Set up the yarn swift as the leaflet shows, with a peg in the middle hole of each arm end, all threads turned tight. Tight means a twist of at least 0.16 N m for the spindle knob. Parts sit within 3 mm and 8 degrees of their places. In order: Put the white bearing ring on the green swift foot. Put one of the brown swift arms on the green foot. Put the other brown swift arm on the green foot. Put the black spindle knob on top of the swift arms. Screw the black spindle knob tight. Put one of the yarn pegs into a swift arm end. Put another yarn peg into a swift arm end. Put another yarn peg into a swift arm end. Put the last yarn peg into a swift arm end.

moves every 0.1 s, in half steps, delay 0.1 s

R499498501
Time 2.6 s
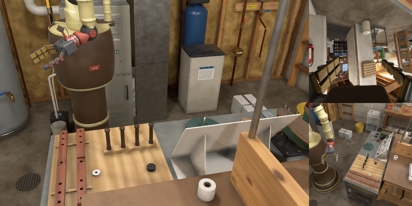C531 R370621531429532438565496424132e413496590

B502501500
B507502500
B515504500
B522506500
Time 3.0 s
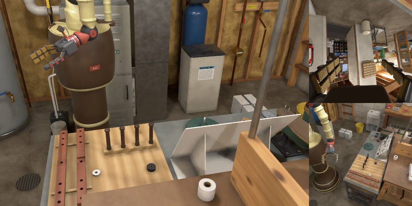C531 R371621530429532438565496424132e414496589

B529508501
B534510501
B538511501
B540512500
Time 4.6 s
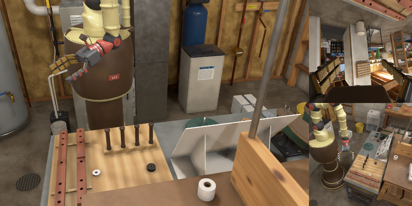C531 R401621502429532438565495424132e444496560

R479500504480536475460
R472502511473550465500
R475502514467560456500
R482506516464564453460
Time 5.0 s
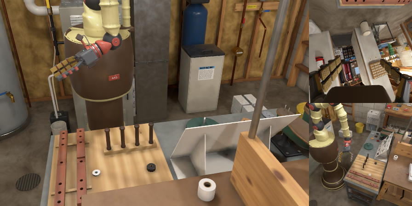C531 R397622503420539453538472412122e443495560

R494508511462566453460
R507510507460566452460
R521512498459566454460
R531508491459566454460
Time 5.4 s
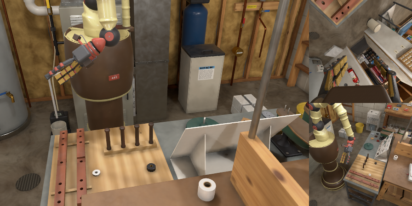C531 R397624504421556477483444419087e439491562

R541506484459566454466
R548502477457566452500
R554498466456566454500
R559492455456566454500
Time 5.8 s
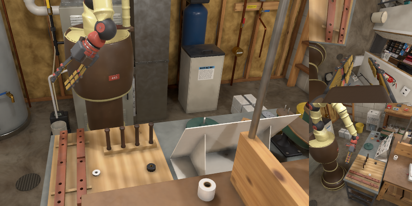C531 R406626500435576492433438458050e436487563

R565482443457566452500
R566472436459564451500
R568462426459564451500
R568452418459566451500
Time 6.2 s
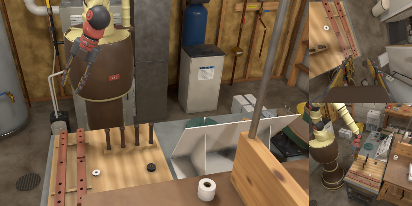C531 R419623488459591491409460512048e433484565

R566442411460566449500
R563430405460564449500
R556418401463562449500
R551410401463560449500
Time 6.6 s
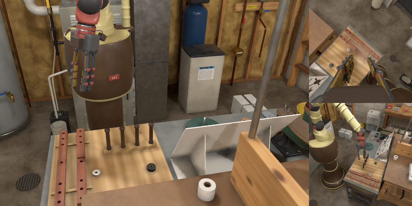C531 R432611469485596478419501559048e430481567

R541412411469552455500
R529422428474542461500
R520438449480530472500
R511458469487520482500
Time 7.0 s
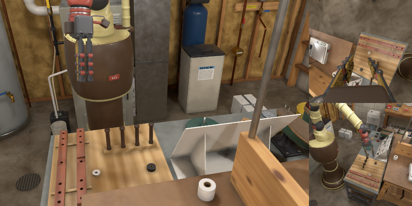C531 R440595451502592461449535579048e427478569

R506478486493510490500
hold
hold
hold
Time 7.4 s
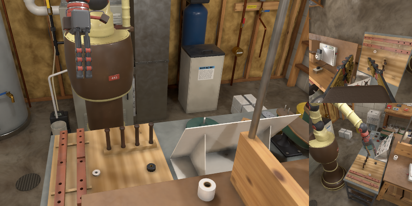C531 R441591448505590456457541580048e427478569

hold
hold
R500494506
R501492507
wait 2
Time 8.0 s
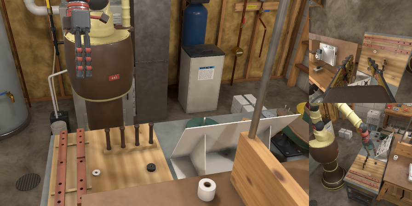C531 R441591448505590456457541580048e427477570

hold
hold
R500500503
R500506503e503512492
R500514503e503522492
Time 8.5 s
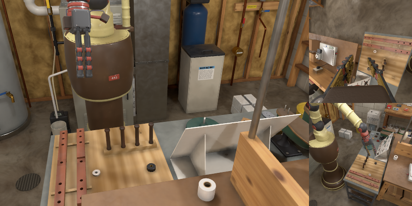C531 R441591448505590456457541580048e427477570

R500522503e501530493
R500526503e501536493
R500534506e501542493
R500542506e503546492
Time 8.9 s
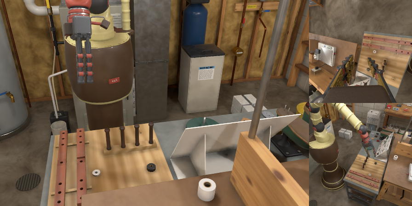C531 R441596448505590456457541580048e427482570

R500548503e503548489
R500546503e503548489
R500542503e503546492
R500536503e501544493
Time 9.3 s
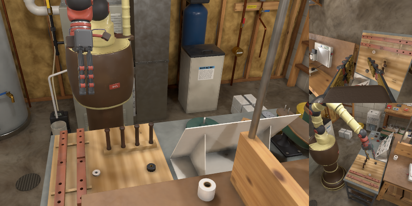C531 R441607448505590456457541580048e427491569

R500532503e501542493
R500532503e501542493
R500536503e503544492
R500538503e503544492
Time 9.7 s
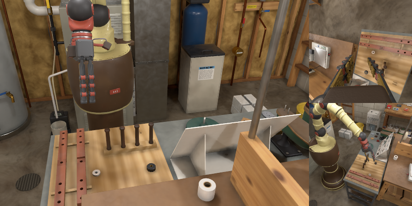C531 R441614448505590456457541580048e427499569

R501538504e503544492
R500534503e501542493
R500532503e501542493
R500532503e501542493
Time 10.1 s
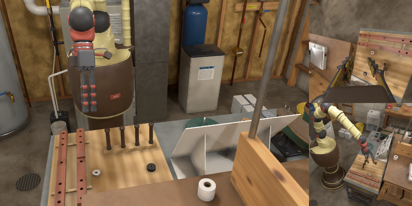C531 R441623448505590456457541580048e427507569

R500536503e503542492
R500534503e503540492
R500532503e501538493
R500528503e503538494
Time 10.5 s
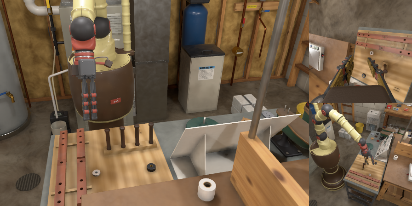C531 R441630448505590456457541580048e427515569

R501530504e503540494
R500532503e501540493
R500532503e503540492
R500532503e501538493
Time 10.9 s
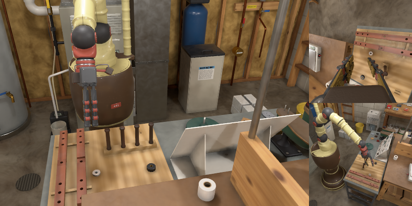C531 R441637449505590456457541580048e427522569

R500530503e501538493
R500530503e501538493
R500528503e501538493
R500532503e501538493
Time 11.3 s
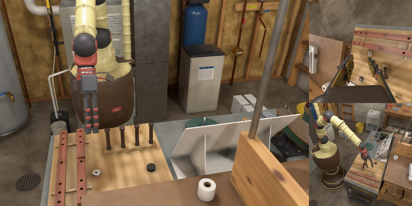C531 R441644448505590456457541580048e427529569

R500530503e501538493
R500530503e501538493
R500530503e501538493
R500530503e501538493
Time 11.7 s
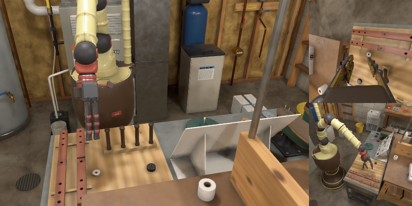C531 R441651449505590456457541580048e427536569

R500530503e501538493
R500528503e501538496
R500532503e501540493
R500532503e503540492
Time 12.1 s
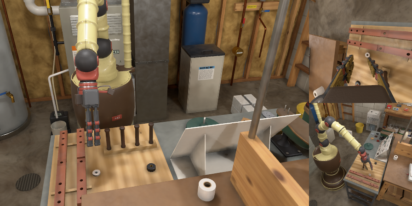C531 R441658449505590456457541580048e427543569

R501532501e503538492
R501528501e501536493
R500528503e501536493
R500526503e501536496
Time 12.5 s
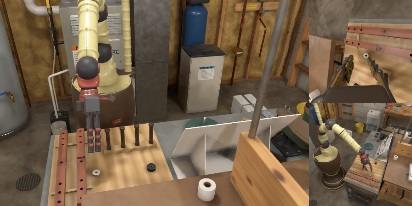C531 R441665448505590456457541580048e427550569

R500530503e501538496
R500532503e503540494
R500534503e501540493
R500532503e501538493
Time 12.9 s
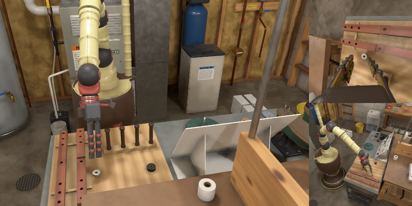C531 R441672449505590456457541580048e427557569

R500528503e501536493
R500520503e501534496
R500512503e501528499
Re503518497
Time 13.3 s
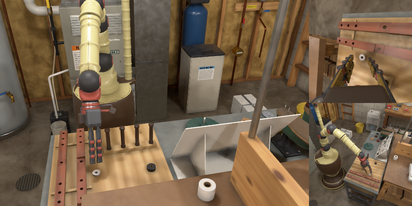C531 R441678449505590456457541580048e427564570

hold
hold
hold
hold
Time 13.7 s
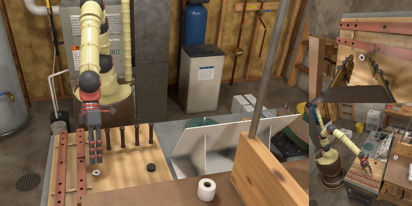C531 R441678449505590456457541580048e427565570

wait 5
R500498500
hold
hold
hold
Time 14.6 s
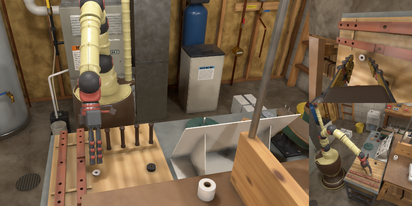C531 R441679448505590456457541580048e427566570

hold
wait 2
R500498500506500500500
R501502499510500501500
R503506494518500501500
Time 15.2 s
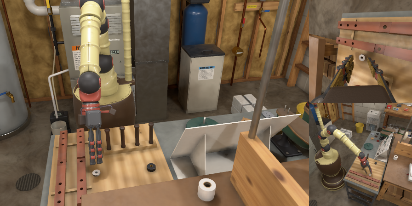C531 R441679448505590458457540581048e427566569

R504512493525500503500
R503510489530500504500
R504512490530500504500
R504512490530500504500
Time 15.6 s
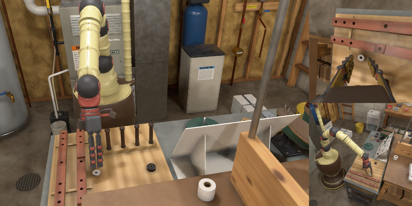C531 R441681446503596473456526586048e428570560

R504512490530500504500
R503516492527500504500
R503520494523500503500
R503526497516500501500
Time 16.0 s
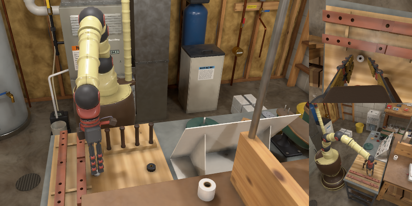C531 R442684444501600493456506589048e430578546

R503526500
R501518504
hold
R500496503
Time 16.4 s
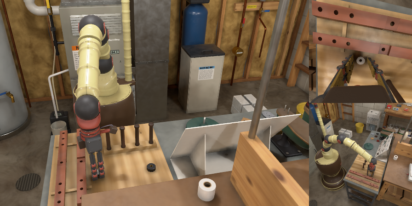C531 R442690443500600501456499590048e431583541

R500498503500500500473
hold
hold
hold
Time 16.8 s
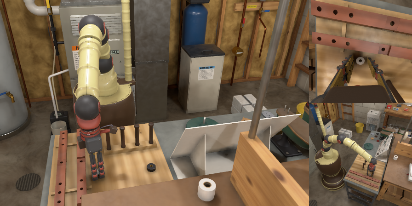C531 R442690443500600501456500590048e431584541

hold
hold
hold
hold
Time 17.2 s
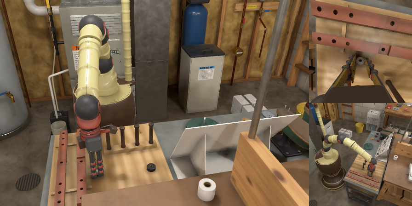C531 R442690443500600500456500590029e431583541

hold
hold
R501496501500500500490
hold
hold
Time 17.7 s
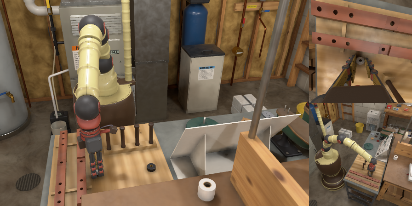C531 R442690443500600501456500590028e431584541

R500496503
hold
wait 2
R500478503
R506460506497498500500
